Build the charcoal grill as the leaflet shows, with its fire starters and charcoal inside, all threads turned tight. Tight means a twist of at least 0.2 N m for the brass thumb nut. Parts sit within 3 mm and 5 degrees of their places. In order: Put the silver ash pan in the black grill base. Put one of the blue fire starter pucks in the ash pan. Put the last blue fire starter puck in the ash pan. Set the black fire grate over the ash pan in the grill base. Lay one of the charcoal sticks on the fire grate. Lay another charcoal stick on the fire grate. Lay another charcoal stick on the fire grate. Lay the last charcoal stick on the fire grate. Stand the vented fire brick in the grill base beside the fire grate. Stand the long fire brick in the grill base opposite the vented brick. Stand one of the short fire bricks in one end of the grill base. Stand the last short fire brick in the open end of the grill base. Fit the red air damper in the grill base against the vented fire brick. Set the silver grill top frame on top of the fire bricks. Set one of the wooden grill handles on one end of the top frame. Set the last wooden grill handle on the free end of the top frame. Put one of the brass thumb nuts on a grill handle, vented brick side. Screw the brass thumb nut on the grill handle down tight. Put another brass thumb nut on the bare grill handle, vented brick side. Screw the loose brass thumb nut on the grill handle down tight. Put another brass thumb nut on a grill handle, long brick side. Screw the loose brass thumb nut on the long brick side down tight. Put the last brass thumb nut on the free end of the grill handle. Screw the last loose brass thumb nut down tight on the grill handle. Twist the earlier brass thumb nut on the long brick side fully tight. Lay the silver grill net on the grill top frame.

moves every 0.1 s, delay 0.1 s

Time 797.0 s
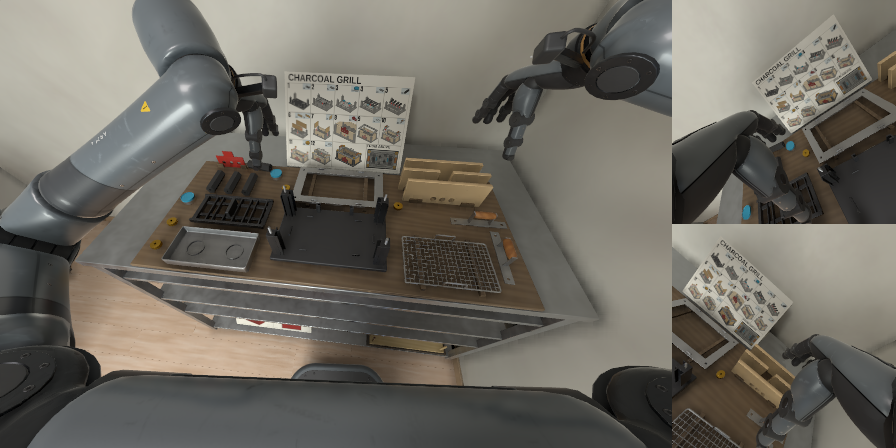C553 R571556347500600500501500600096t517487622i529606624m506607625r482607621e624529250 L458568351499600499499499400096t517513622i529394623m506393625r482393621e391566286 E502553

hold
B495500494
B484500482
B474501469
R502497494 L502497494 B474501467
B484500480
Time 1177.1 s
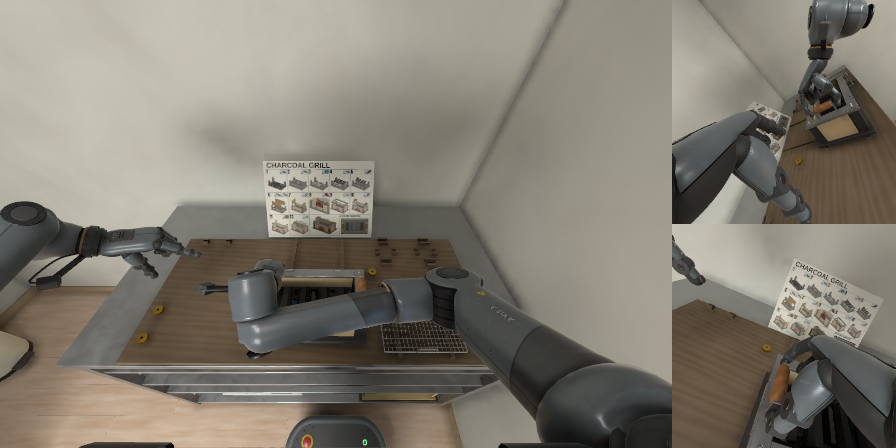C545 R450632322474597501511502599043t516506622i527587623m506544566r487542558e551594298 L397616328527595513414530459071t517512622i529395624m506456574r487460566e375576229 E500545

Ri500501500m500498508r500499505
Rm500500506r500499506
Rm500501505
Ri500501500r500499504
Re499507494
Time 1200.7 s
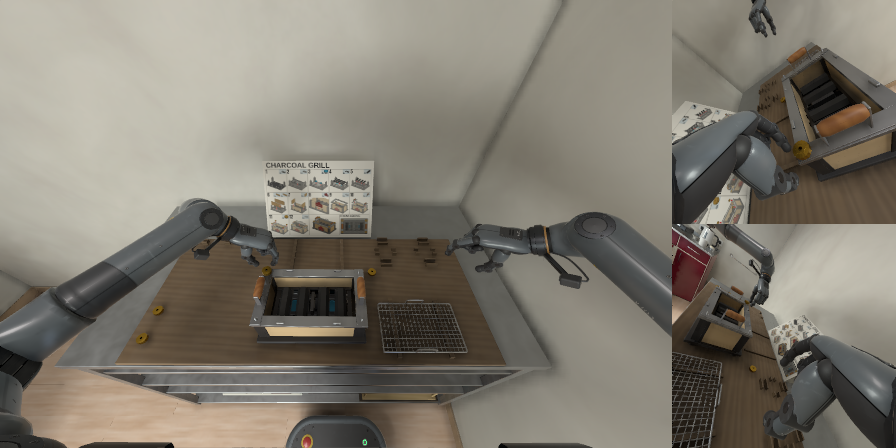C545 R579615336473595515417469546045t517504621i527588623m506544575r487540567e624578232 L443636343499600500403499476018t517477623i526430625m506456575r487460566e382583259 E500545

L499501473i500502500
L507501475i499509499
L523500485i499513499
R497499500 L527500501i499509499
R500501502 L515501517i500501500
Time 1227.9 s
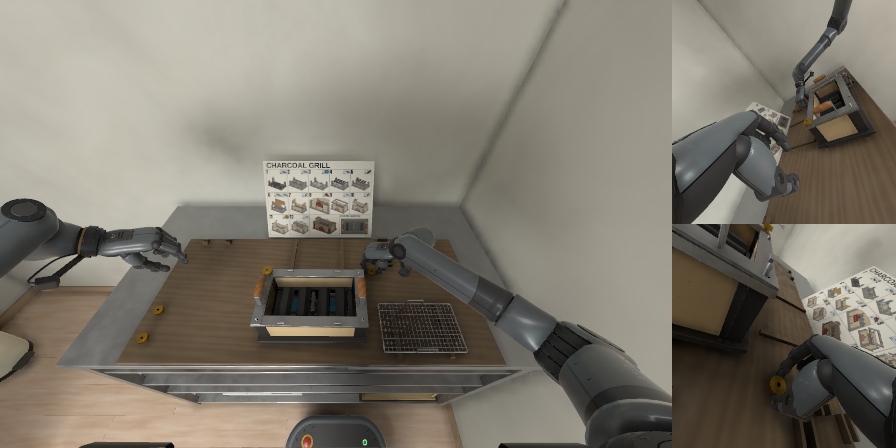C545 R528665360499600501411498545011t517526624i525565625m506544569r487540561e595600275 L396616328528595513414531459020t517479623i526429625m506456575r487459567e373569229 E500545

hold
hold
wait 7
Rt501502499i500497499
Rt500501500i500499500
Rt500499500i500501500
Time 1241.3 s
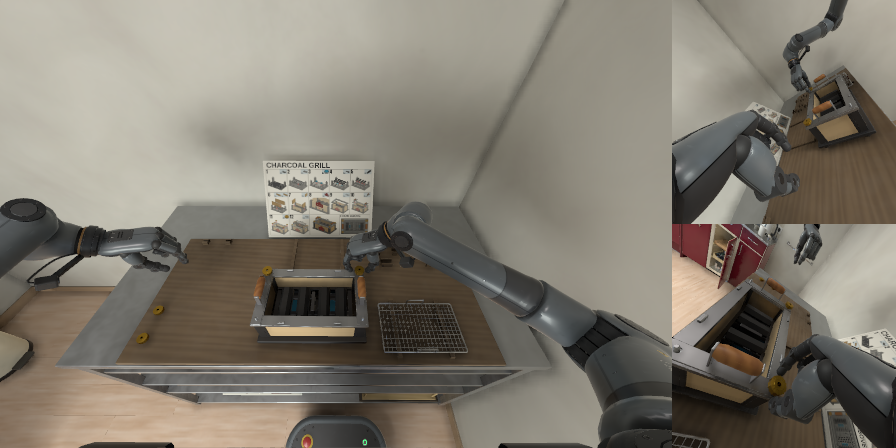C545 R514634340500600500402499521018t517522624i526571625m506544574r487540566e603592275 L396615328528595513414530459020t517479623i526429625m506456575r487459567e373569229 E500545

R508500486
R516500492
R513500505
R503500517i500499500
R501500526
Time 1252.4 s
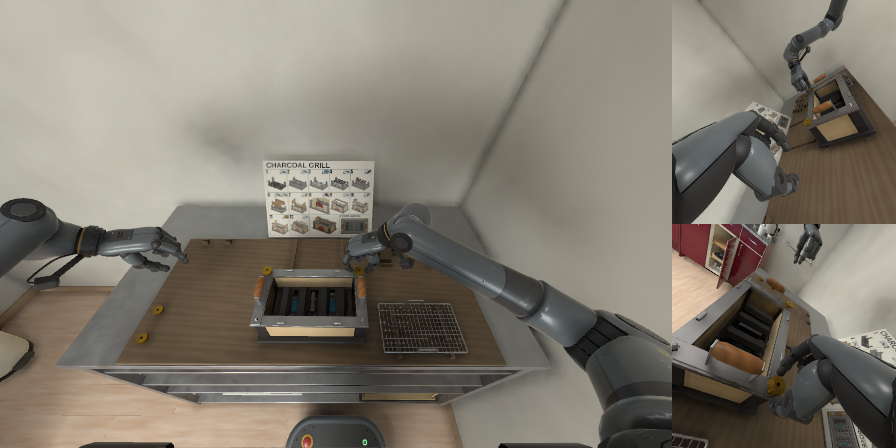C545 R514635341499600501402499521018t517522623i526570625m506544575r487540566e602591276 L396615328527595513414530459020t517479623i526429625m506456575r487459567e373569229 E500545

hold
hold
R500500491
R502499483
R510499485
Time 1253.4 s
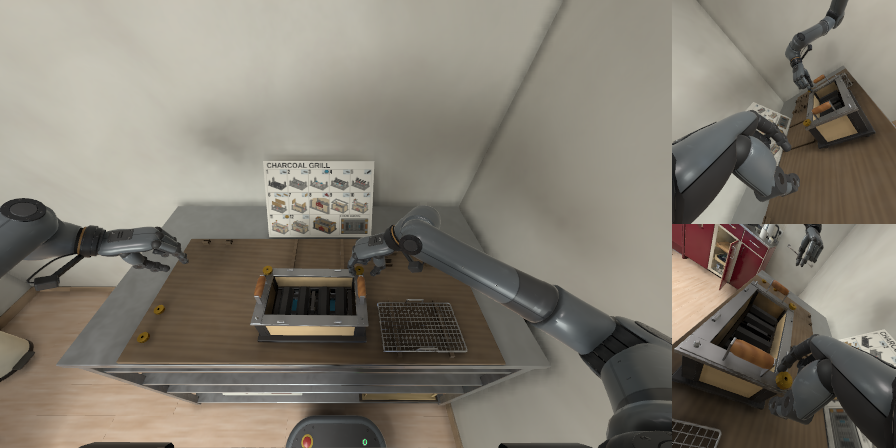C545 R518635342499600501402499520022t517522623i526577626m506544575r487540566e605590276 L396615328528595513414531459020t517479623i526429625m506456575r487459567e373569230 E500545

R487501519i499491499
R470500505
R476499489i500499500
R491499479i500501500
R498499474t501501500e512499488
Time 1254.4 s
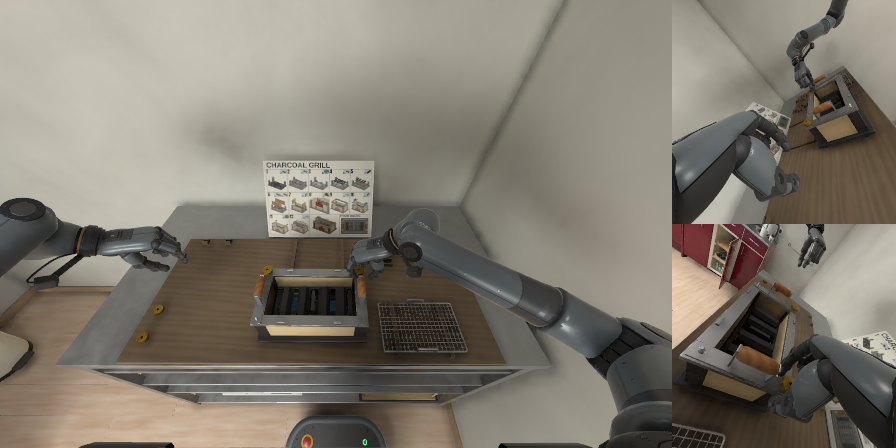C545 R518634337499600501402499520016t519525624i526571625m506544575r487540566e607589273 L396615328528595513414531459020t517479623i526429625m506456575r487459567e373569230 E500545

R503501528
R503501529
R487502519i499491499
R470500504 L502499500
R476499489i500499500
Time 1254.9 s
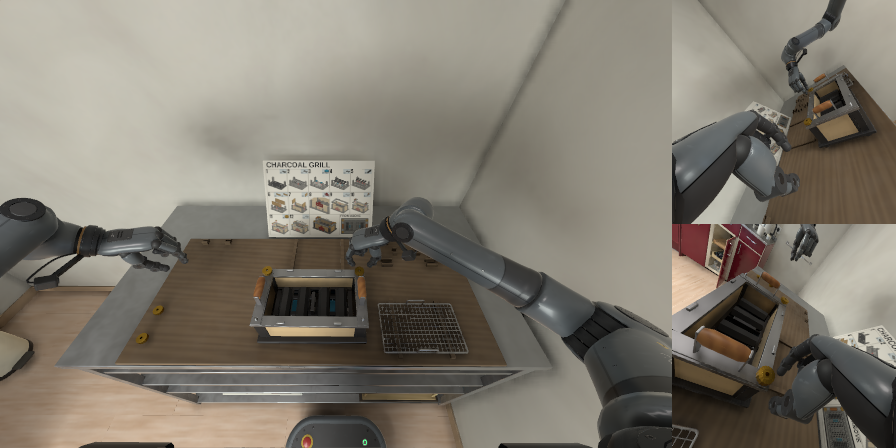C545 R512635346499600500402499521017t517522623i525569625m506544575r487540566e599590280 L396615328527595513414530459020t517479623i526429625m506456575r487459567e372569228 E500545

R491498479i500501500
R498500474
R499500473t506503500
R514500480t508508500
R529499493t506509499 L498500498
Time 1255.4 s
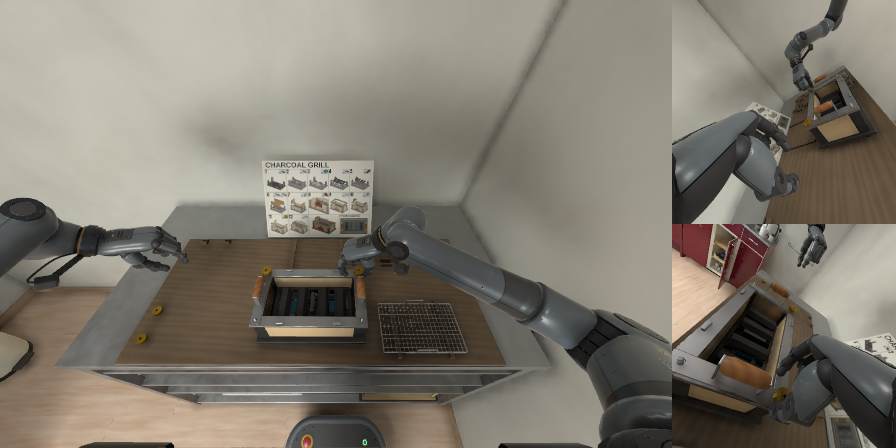C545 R515635336499600501402499521018t517522624i526570625m506544575r487540566e604591275 L396615328527595513414531459020t517479623i526429625m506456575r487459567e373569229 E500545

R523500509t501503500
R507501519t499500500
R501501518
Rt499499500
Ri499494499
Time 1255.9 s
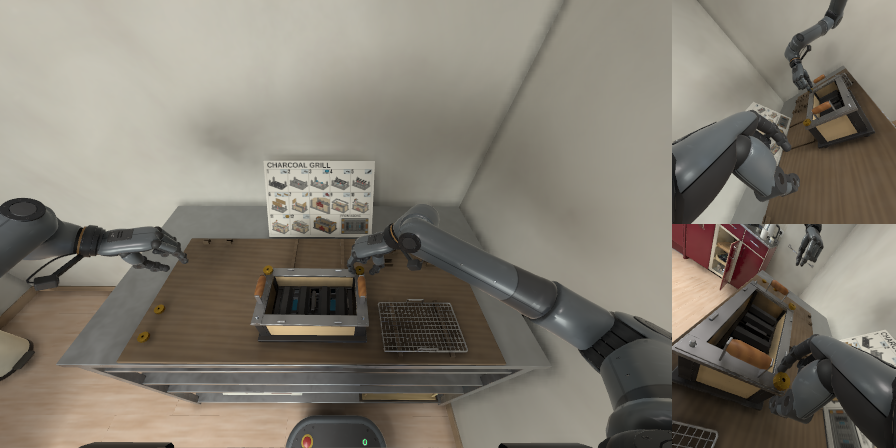C545 R518635340499600500402499520020t517523623i526576625m506544575r487540566e606589275 L397615328528595513414531459020t517479623i526429625m506456575r487459567e373569229 E500545

Ri499492499
R504500503i499491499 L503499500
R506500511i499489499
R504500519i499488498
R488501516i499487498
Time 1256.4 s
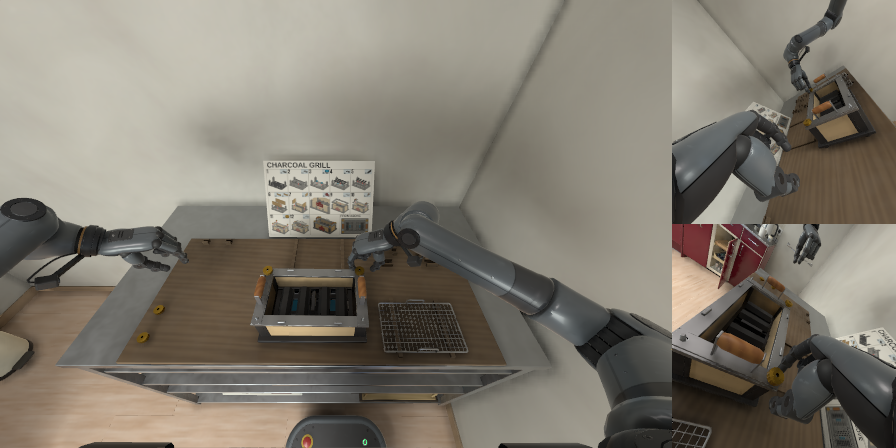C545 R518635346499600501402499521016t517523623i525567624m506544575r487540566e604589277 L397615328528595513414531459020t517479623i526429625m506456575r487459567e373569229 E500545

R471501504i499491498 L500500501
R477500490i500502501
R492498480i501506501
R499499475
R499500473t506501501
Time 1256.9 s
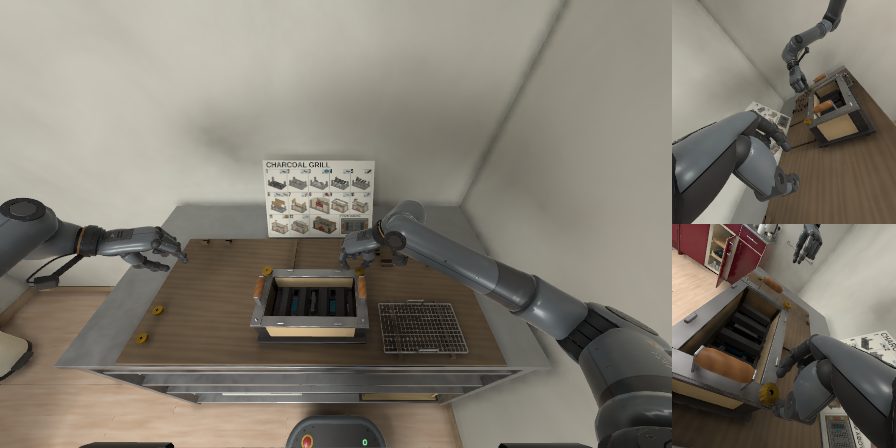C545 R511635339500600501402499521024t510516623i526569625m506544575r487540566e602591277 L396615328527595513414530459020t517479623i526429625m506456575r487459567e373569228 E500545

R504500482t509505500
R511499497t507507500 L498500498
R509500510t502503499
R504501516t499500500
R502500512t498499500 L502500502
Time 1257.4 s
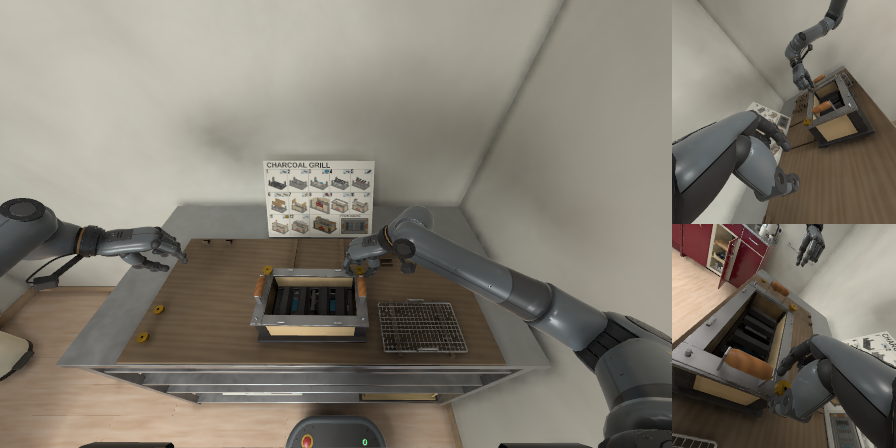C545 R514635340499600501402499521017t519523623i526570625m506544575r487540566e604590276 L396615328528595513414531459020t517479623i526429625m506456575r487459567e373569229 E500545

R502500505500499500500
R500500499500493500500
R499499499501486500500
R499499500500483500500
R499500501500482500500
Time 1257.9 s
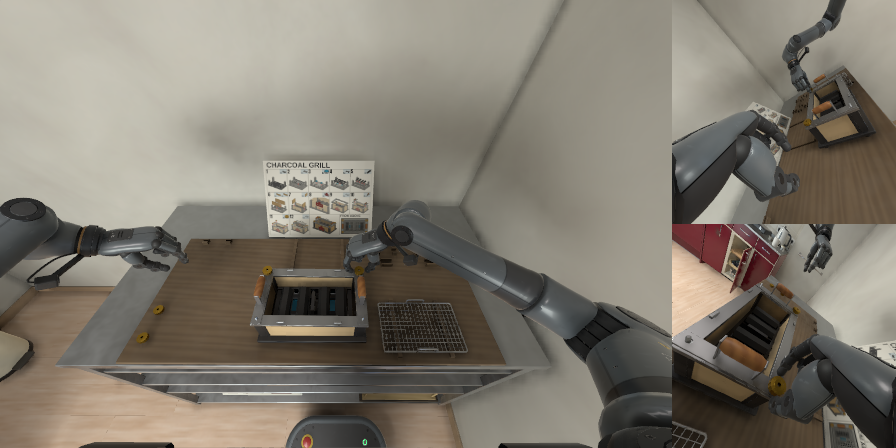C545 R514635341499600501400499504018t517523624i526570625m506544575r487540566e602589280 L396615328527595513414531459020t517479623i526429625m506456575r487459567e373569229 E500545

R499501500500482500500 L500500500
R500500499500482500500
R499499499500483500500
R499500499500483500500
R500500500500483499500
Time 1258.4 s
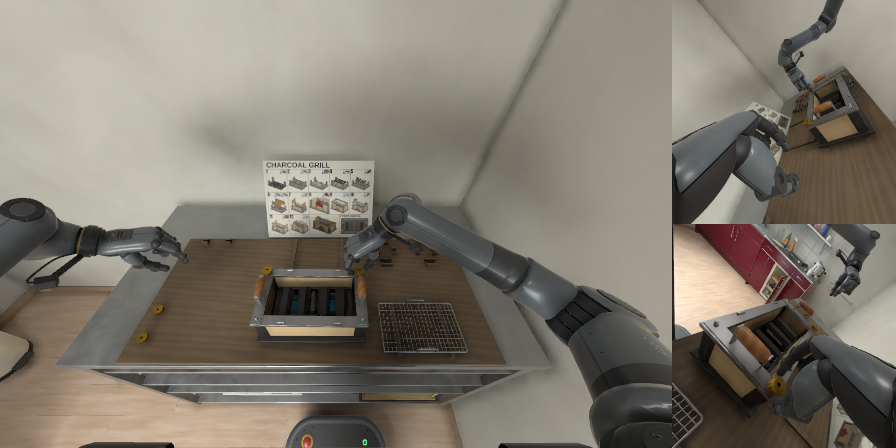C545 R513635341499600501404499472018t517523624i526570625m506544575r487540566e597588286 L396615328527595513414530459020t517479623i526429625m506456575r487459567e373569229 E500545

R500500500500482499500
R500500500500482500500
R499500500500484500500 L500500500
R500500500500490500500
hold
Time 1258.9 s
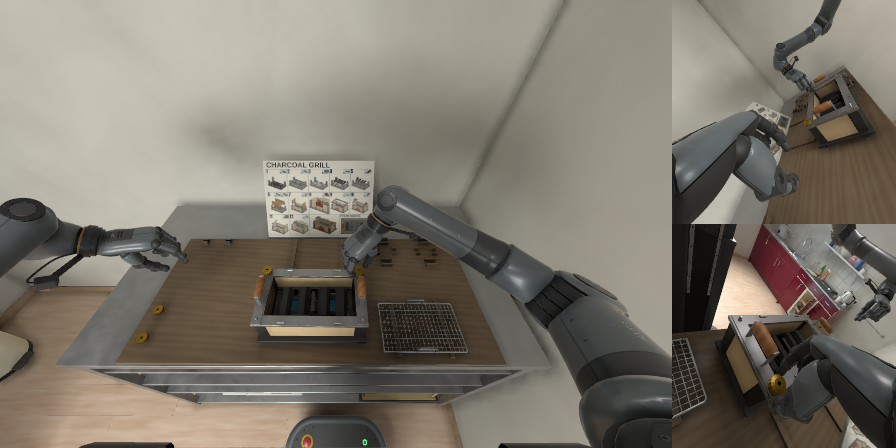C545 R513635341499600501416499445018t517522624i526570625m506544575r487540566e591586291 L396615328527595513414530459020t517479623i526429625m506456575r487459567e373569229 E500545

hold
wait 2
R499500499
R498501499t500503500i500498500
Rt500505500i500496500
hold
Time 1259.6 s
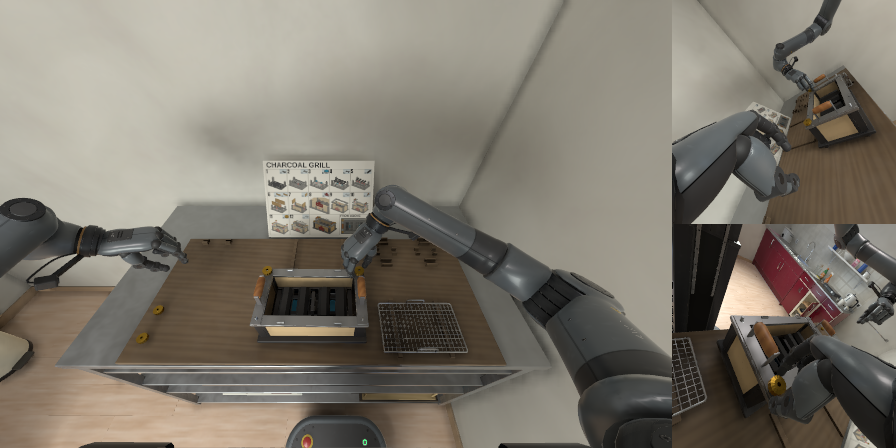C545 R513635341499600501416499445016t517524624i526569625m506544575r487540566e591586291 L396615328528595513414531459020t517479623i526429625m506456575r487459567e373569229 E500545

Rt499500500i500496500
Ri500496500
Ri500496500
Rt501513497i499489497m500500499r500500499
R500500500t503526492i498478491m500500497r500500497
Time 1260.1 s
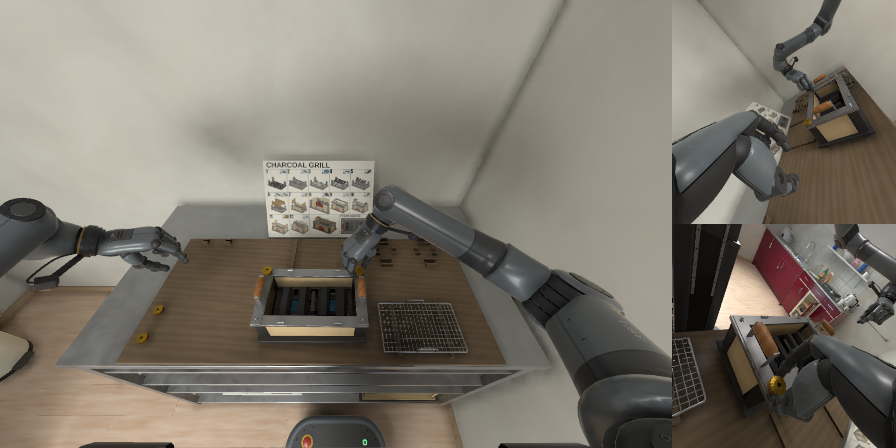C545 R513635341499600501416499445012t517525623i525564625m506544575r487540566e591586291 L396615328528595513414531459020t517479623i526429625m506456575r487459567e373569229 E500545

Rt504536486i497469484
Rm500500497r500500497
Rt506534486i497468483m500500497r500500497
Rt510530488m500500497
Rt511529488m500500497r500500497
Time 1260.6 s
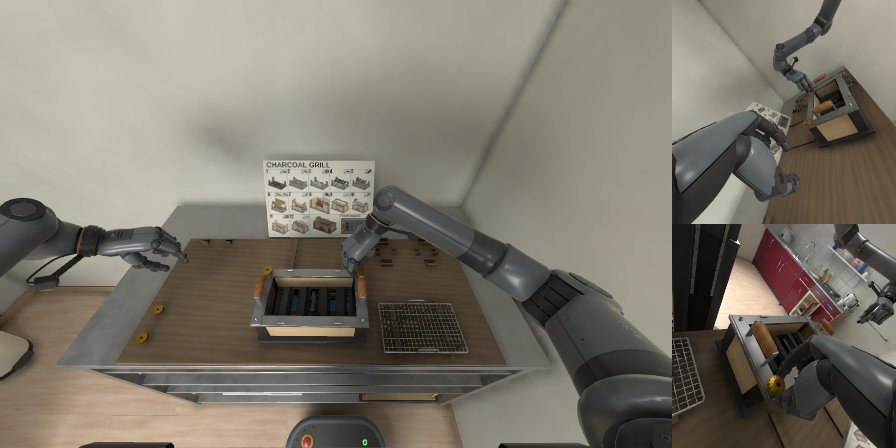C545 R513635341499600501416499445004t511532622i525561624m506544570r487540561e591586291 L396615328528595513414531459020t517479623i526429625m506456575r487459567e373569229 E500545

R502499499499501499500
R502499499499507499500t512530487m500500497r500501497
R502499499500512500500
R502499499500515500500
R502499499500516500500t513529487m500500497r500501498
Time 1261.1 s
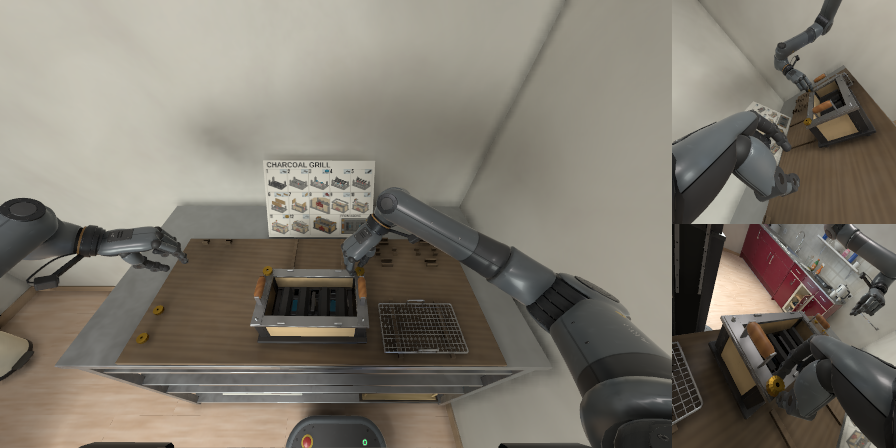C545 R513635341499600500409499458003t510533622i525561624m506544566r487541558e594587289 L396615328528595513414531459020t517479623i526429625m506456575r487459567e373569228 E500545

R503499499500516500500
R503499499500516500500e513499489
R503499498500516500500
R503499498500516500500t515529488m500501499r500501500
R503499498500517500500
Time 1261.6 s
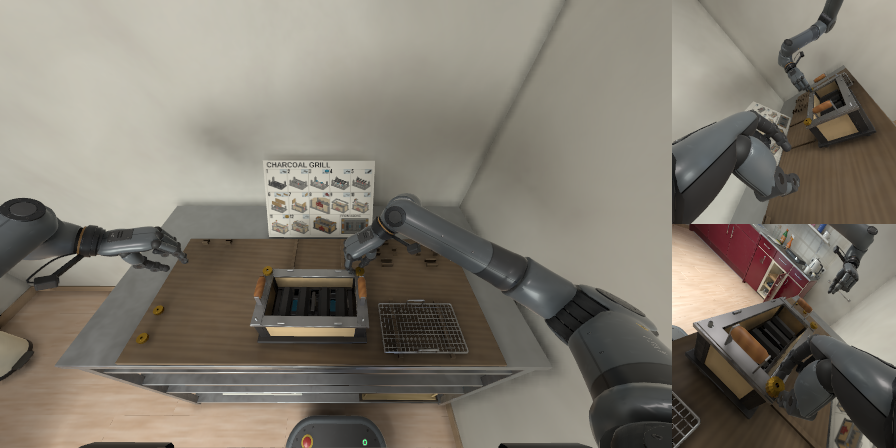C545 R513635341499600500401499486002t510534621i525560624m506544563r486542556e599588283 L396615328528595513414531459020t517479623i526429625m506456575r487459567e373569228 E500545

R503499498500516500500
R503499497500512499500t517529487i498469483
R502499497500508499500t510529488i497471485
R501499499500500500500
R501499495t506522489i498475486
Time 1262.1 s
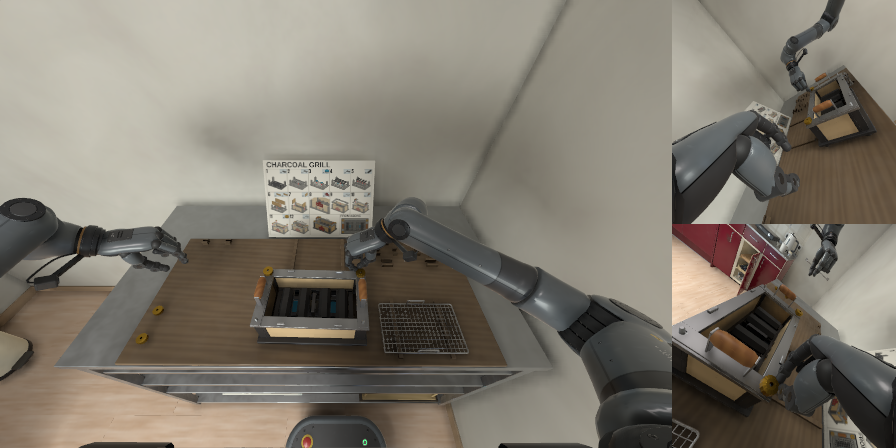C545 R513635341499600500400499502000t516551616i524551621m506545563r486543556e601588280 L397616328528595513414531459020t517479623i526429625m506456575r487459567e373569228 E500545

Rt504512494
Ri498477487
Rt505513494
Ri498476486
Rt507514493
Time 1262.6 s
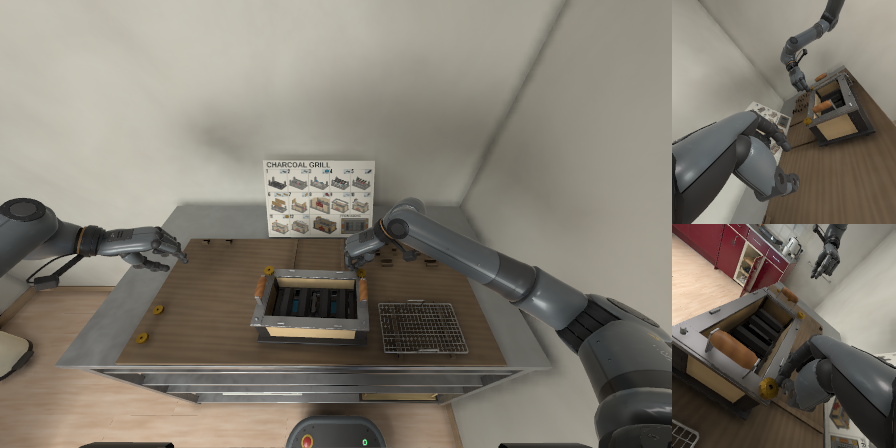C545 R513635342499600501400499501000t513552616i524550622m506545563r486543556e601588281 L396615328528595513414531459020t517479623i526429625m506456575r487459567e373569228 E500545

R501499499500500500500i498476485
Rt506514492
Ri498477486
Rt506514491
R503499499t505513492i498480488m500500501
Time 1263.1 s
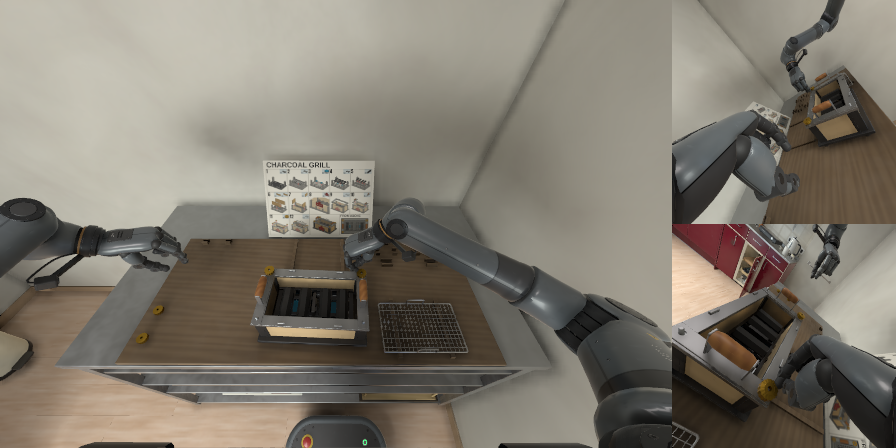C545 R512635342499600501400499501000t513553616i524547621m506545563r486543556e601589281 L396615328528595513414531459020t517479623i526429625m506456575r487459567e373569229 E500545

Rt503503497i499490494m500499503r500499502
Rt501483504i501510503m500499504r500497506
Rt498470506i502525506m500499510r500499506
Rt498471505i502525506m500499506r500498507
Rt502480504m500500506r500499505
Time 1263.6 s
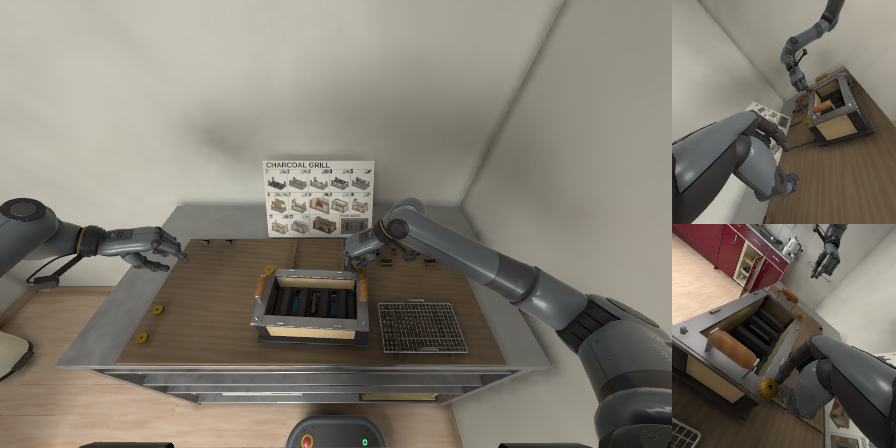C545 R512635342499600501400499501010t511529621i525567626m506544571r487541563e600589281 L396615328527595513414530459020t517479623i526429625m506456575r487459567e373569229 E500545

Rt504491502i501505500m500500504r500499504
R499500500t504497501 L499500500
R499500500t502500501
Ri500500499
R501499500500499500500
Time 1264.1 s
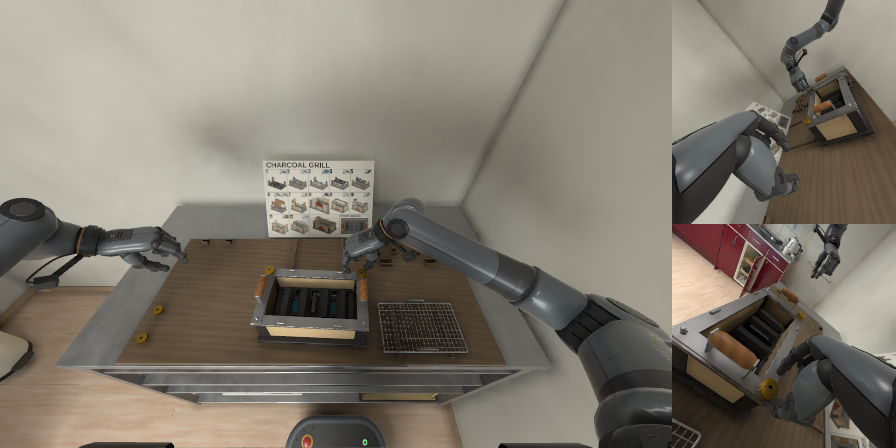C545 R512635342499600501400499501020t515521623i526571626m506544575r487540567e600589282 L396615328528595513414531459020t517479623i526429625m506456575r487459567e373569229 E500545

R503499498500493500500t501501500
R506498496500487500500t501501500i500499499
R505499497500484500500
R502500499500485500500t501500501
R499500500500491500500
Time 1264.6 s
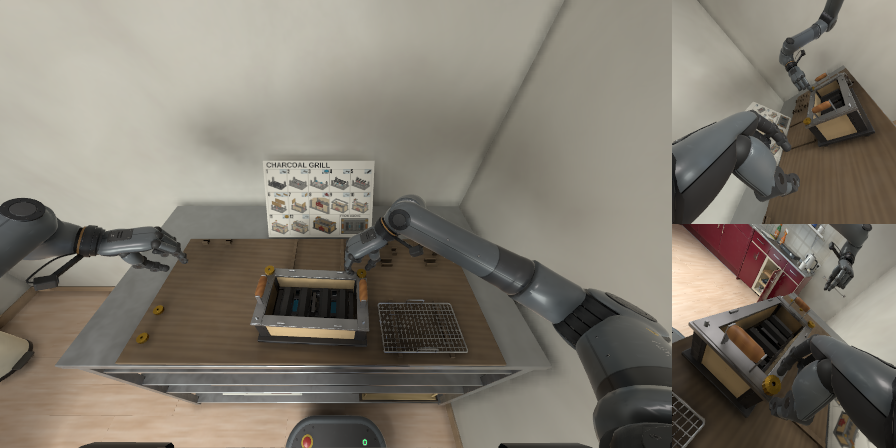C545 R514635341499600501402499478019t517522623i526570625m506544575r487540567e599587284 L396615328527595513414530459020t517479623i526429625m506456575r487459567e373569229 E500545

hold
R500500499
hold
hold
hold
R502501496499502500500
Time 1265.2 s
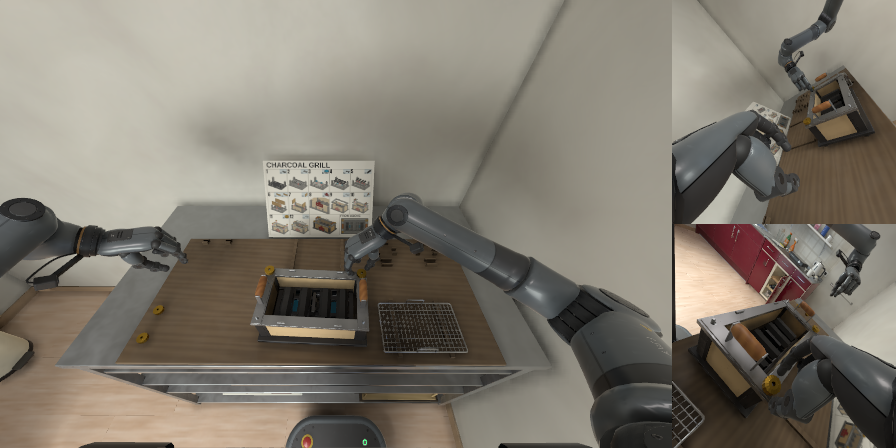C545 R514635341499600501403499478019t517522624i526570625m506544575r487540567e598587285 L396615328527595513414530459020t517479623i526429625m506456575r487459567e373569229 E500545

R504502493499503500500t500504500i500499501
R504501494500503500500t500506500i500496501
Rt500506500i500495500
R500500500t500505500i499493500
Rt500500499i499493500
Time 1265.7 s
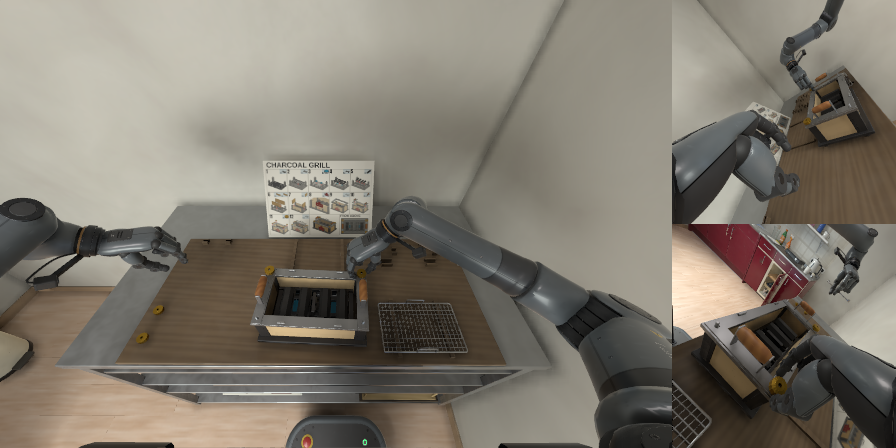C545 R515635339499600500402499481012t517526624i525566625m506544575r487540567e600587283 L396615328527595513414530459020t517479623i526429625m506456575r487459567e373569229 E500545

Rt500502499i500498499
Rt501516496i499487495m500500498r500500498
Rt503530490i498476489m500500497r500500497
Rt504538484i497468483 L501500500
Rt505536485m500500497r500500497
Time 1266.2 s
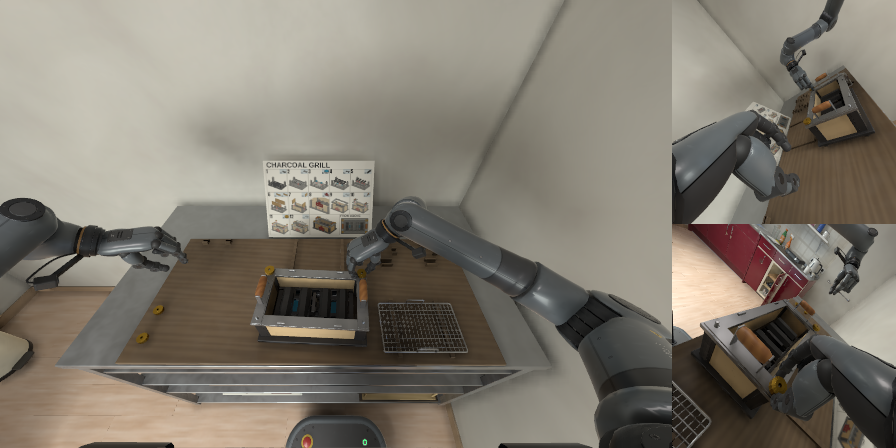C545 R515635338499600500402499481009t516528623i525563625m506544573r487540565e600587282 L396615328527595513414530459020t517479623i526429625m506456575r487459567e373569229 E500545

Ri497467483m500500497r500500497
Rm500500497r500500497
Rt507535485m500500497r500500497
R500499501500500500500
R500499501500506500500m500500497r500501497
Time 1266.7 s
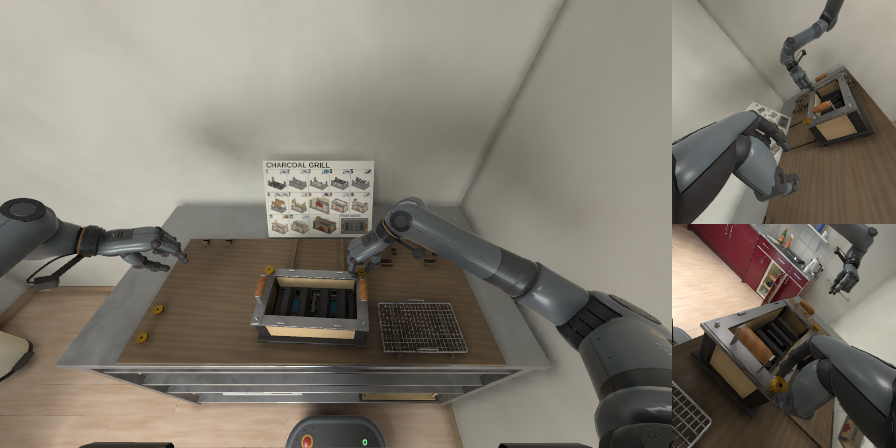C545 R515635338499600500402499482008t515529623i525563624m506544568r487540560e601587282 L396615328527595513414530459020t517479623i526429625m506456575r487459567e373569229 E500545

R500500501500512500500
R500499501500515500500m500500497r500501498
R500499501501516500500
R500499501501516500500
R500499502500516500500t511535485m500501499r500501499
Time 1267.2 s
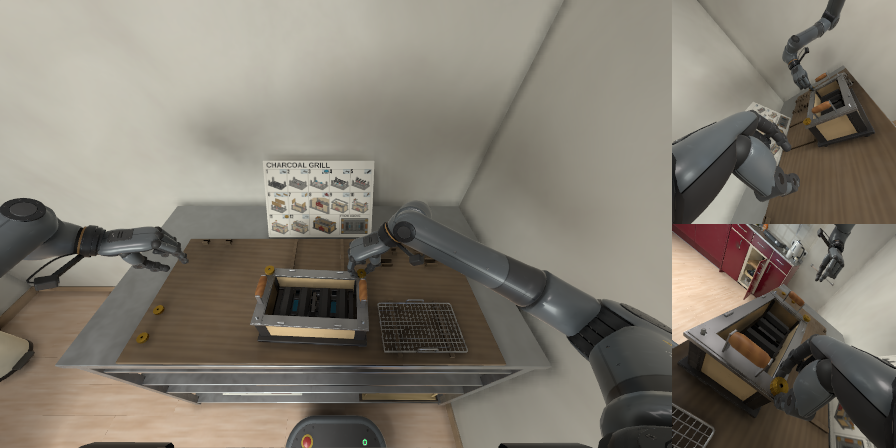C545 R515635338499600500400499505007t511530623i525562624m506544565r487541557e604588277 L396615328527595513414531459020t517479623i526429625m506456575r487459567e373569229 E500545

R500499502500516500500
R500499502501516500500t514535485m500501499r500501499
R500499502501516500500
R500499503501517500500
R500499502500517500500t517535485
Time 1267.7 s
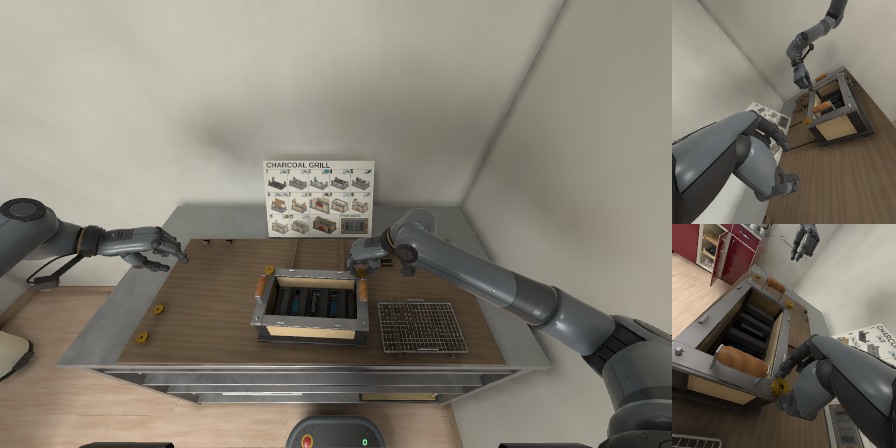C545 R515635338499600500405499533007t509530622i525561624m506545563r486542556e606591272 L396615328528595513414531459020t517479623i526429625m506456575r487459567e373569229 E500545

R501498502500516500500
R501498502501512500500
R500499502501509500500
R500499502500507500500t518536484
R501499501500506500500
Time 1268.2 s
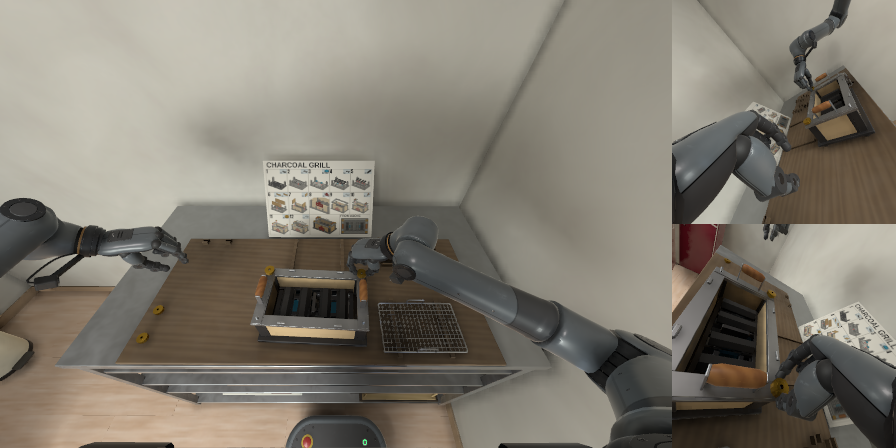C545 R515635338499600501415499553007t509529623i525561624m506545563r486542556e606594269 L396615328527595513414531459020t517479623i526429625m506456575r487459567e373569229 E500545

R500499501500506500500
R500499501500506500500
R500499501501506500500t519536484
R500499501501506500500
R500499501500507500500
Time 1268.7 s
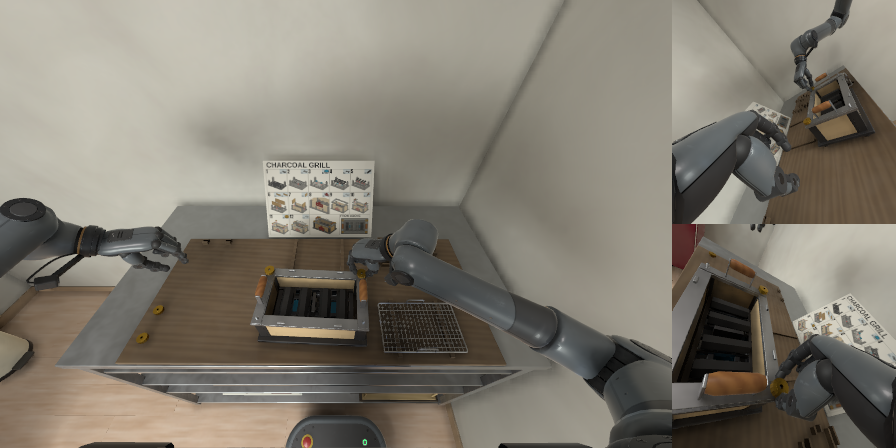C545 R515635338499600501420499560007t510529623i525561624m506545563r486542556e605595268 L396615328527595513414530459020t517479623i526429625m506456575r487459567e373569229 E500545

R500499501500507500500
R500499500500506500500
R500499500500506500500t519537483
R500499500500506500500
R500499500500506500500
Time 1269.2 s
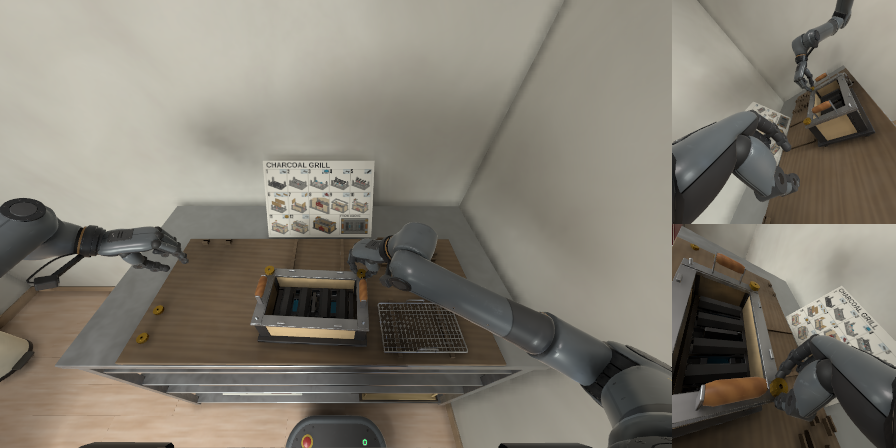C545 R516635338499600501426499567008t511529623i525561624m506545563r486542556e605597266 L396615328527595513414530459020t517479623i526429625m506456575r487459567e373569229 E500545

R500499500500507500500
R500499500500507500500t520537483i498469483
R500499500500507500500
R499499500500507500500
R500500500500499500500
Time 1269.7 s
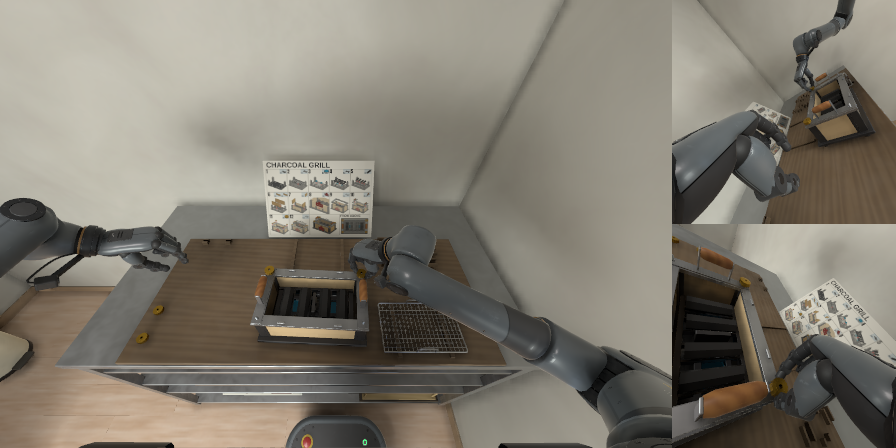C545 R516635338499600501434499575008t512528623i525561624m506545563r486542556e603600265 L396615328527595513414530459020t517479623i526429625m506456575r487459567e373569229 E500545

hold
hold
hold
hold
Rt513527490i498477489 L494491498502499504500t499502501i500497500
Rt505508499i499493498 L487487497503499508500
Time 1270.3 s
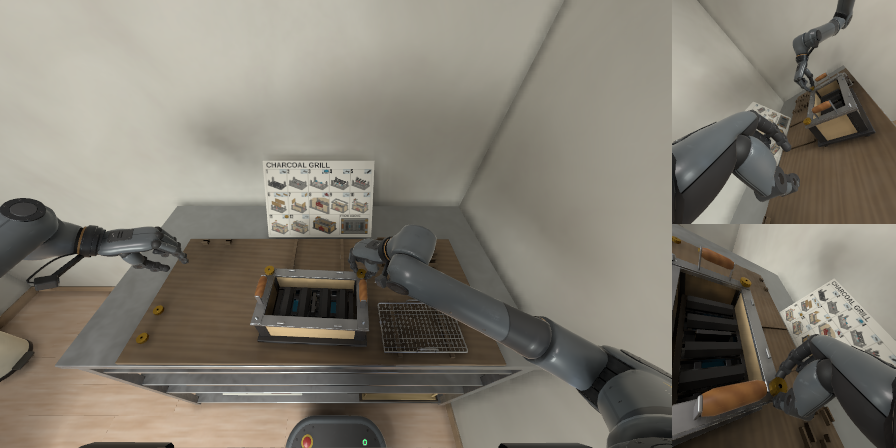C545 R516635338499600501431499572009t513528623i525561624m506545563r486542556e604599265 L396615328527595513414530459020t517479623i526429625m506456575r487459567e373568228 E500545

Rt500499500i500501500 L478505495503499509500
Rt500499500i500501500 L470530494503498508500t500501500
Rt501498500i500501500 L466544493503498508500e502509495
Rt501498500i500501500 L467546494503498508500e503511495
Rt502494500i501506500m500499502r500499502 L468545493503499508500e503513499
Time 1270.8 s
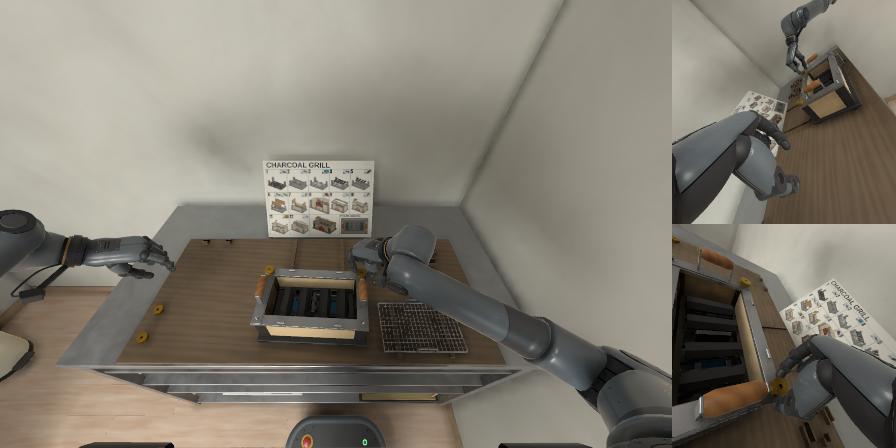C545 R516635338499600501431499573013t512525624i525564625m506545563r486542556e604599265 L382626325511597519411519458024t517481624i526426625m506456575r487459567e374570225 E500545

Rt504493500i501509500m500499506r500499505 L468545493503499509500e504515499
Rt504495500i501507500m500498507r500498508 L468544493504498509500e504515501
Rt502499500i500502500m500499507 L469543494504498508500
Rt501502500m500500506r500499505 L476538495502499507500
Rr500500503 L485530497501499506500
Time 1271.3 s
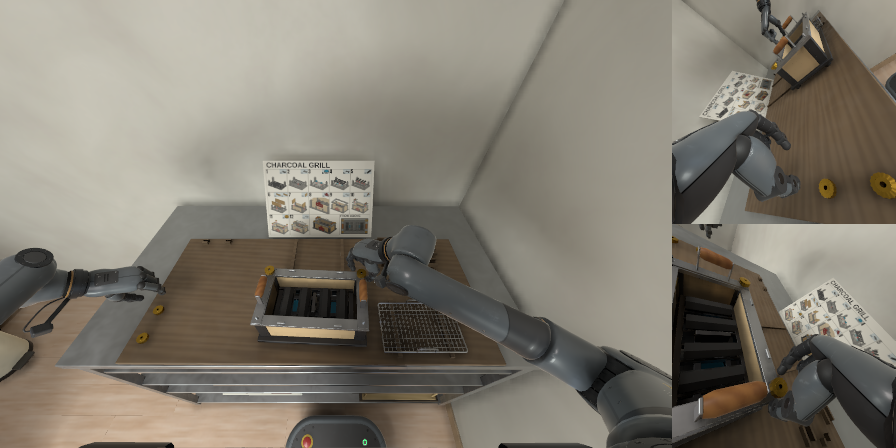C545 R516635338499600501432499573022t516519624i526572625m506543571r487540564e604599265 L364649321497597525410509456024t517482624i526426625m506456575r487459567e376579226 E500545

L493516499
R501497500
R504486499501498501500i500501500
R510475499502496503500
R524472498503496504500
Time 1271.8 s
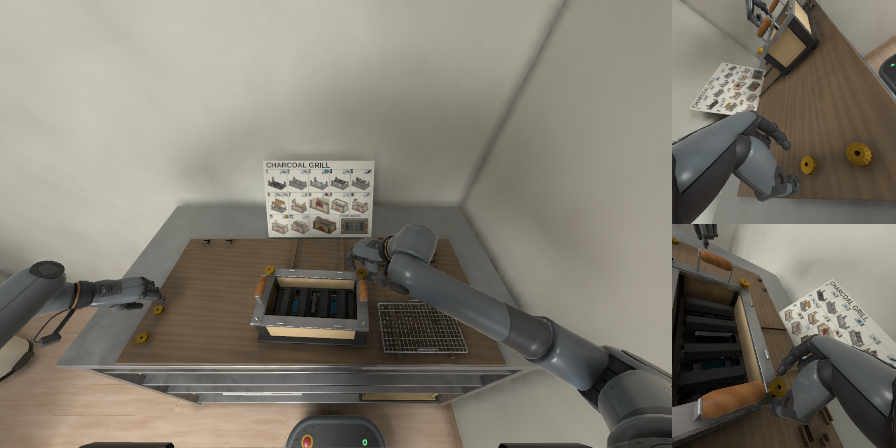C545 R517632338498600502430497572020t517521624i526571625m506544574r487540566e606596265 L361655321493596526410505456024t517482624i526426625m506456575r487459567e377581226 E500545

R538474497503495504500
R546479497503494504500
R549483497503495504500
R549484497503495504500
R549484497503495504500e519463469
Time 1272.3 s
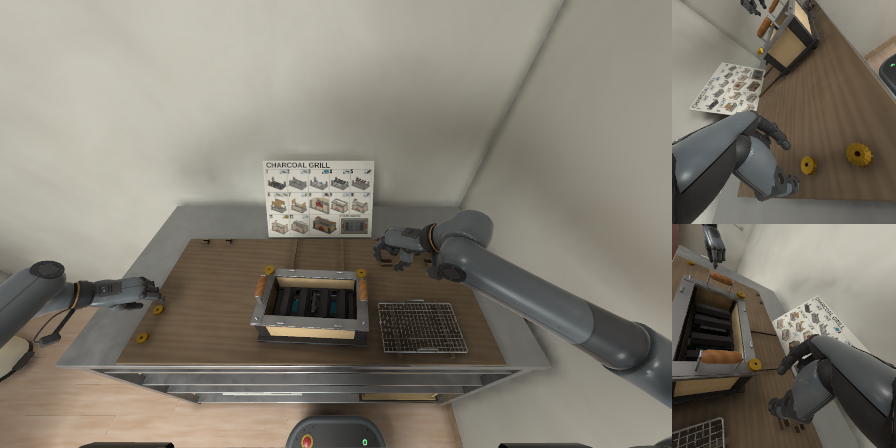C545 R538620337490599507425487565021t517521624i526572625m506544574r487540566e622578250 L361655321493596526410505456024t517482624i526426625m506456575r487459567e376581226 E500545

R549484498503495504500e513470471
R548484498502495504500e508479473
R549484497502495504500e503491476
R549486497503494504500
R548493497503494504500
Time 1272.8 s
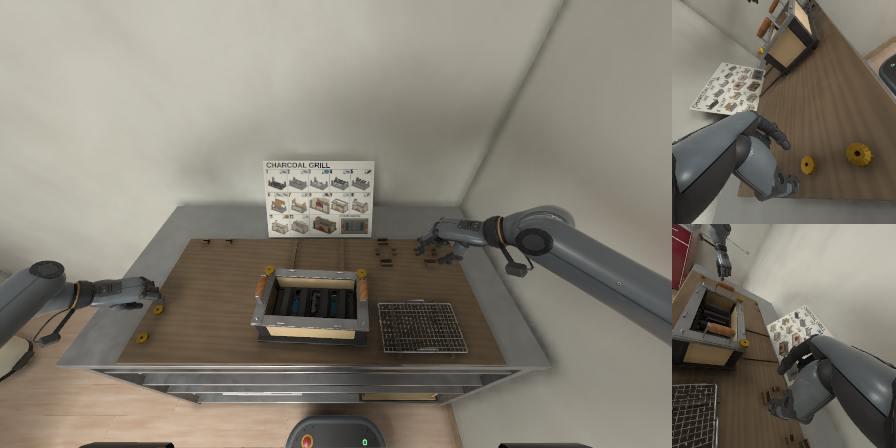C545 R564610337481597512420478556021t517521624i526572625m506544574r487540566e626570235 L361655321493596526410505456024t517482624i526426625m506456575r487459567e377581226 E500545

R545502497503494505500
R530514498502495504500
R514521499501496503500
R503516500
R500507500500499500500
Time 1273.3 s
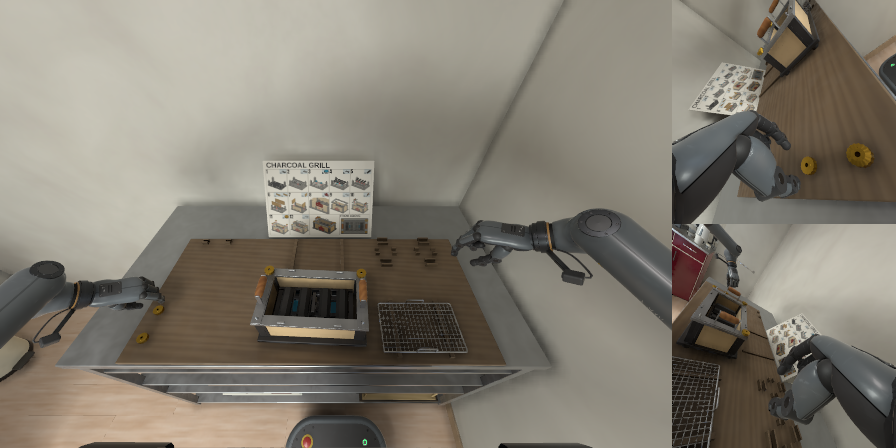C545 R579615336473595515418469547021t517521624i526572625m506544574r487540566e623578232 L361655321493596526410505456024t517482624i526426625m506456575r487459567e376581226 E500545

hold
L500500499501500500500
hold
hold
hold
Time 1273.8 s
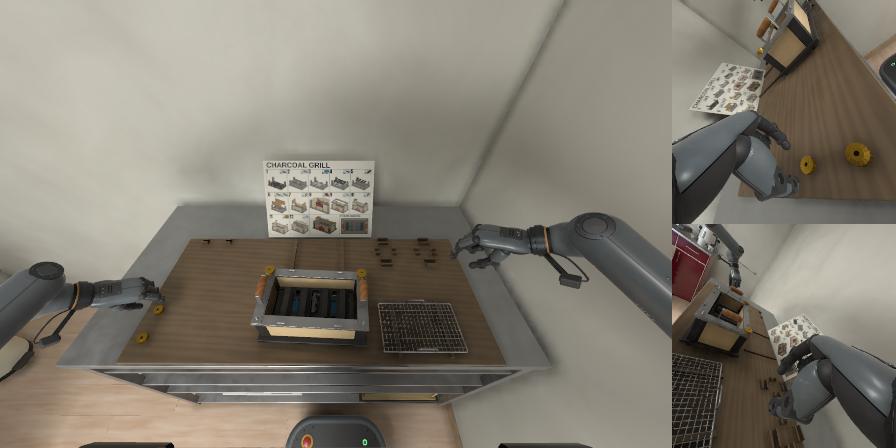C545 R579615336473595515417469547021t517521624i526572625m506544574r487540566e623579232 L361655321493596526410505456024t517482624i526426625m506456575r487459567e377581226 E500545

hold
R499499500
L499500501
hold
hold
hold
